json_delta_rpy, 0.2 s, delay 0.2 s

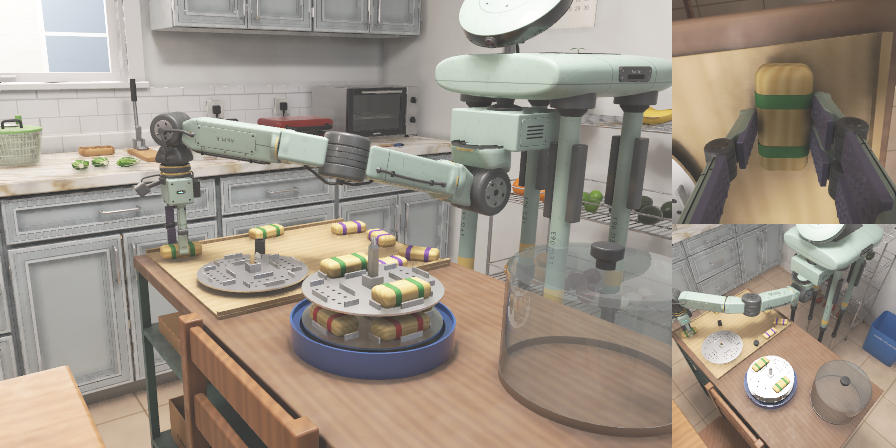R 838 -275 43, -1 0 -100, -12 -99 0, 39. Base. Camera 1238 951 417, -53 -81 -26, -84 55 0

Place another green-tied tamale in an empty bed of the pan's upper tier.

{"arm": {"position": {"x": -2.6, "y": 36.5, "z": 15.9}, "rotation": {"roll": 0.0, "pitch": 0.1, "yaw": -5.3}, "grip": 0.29}}
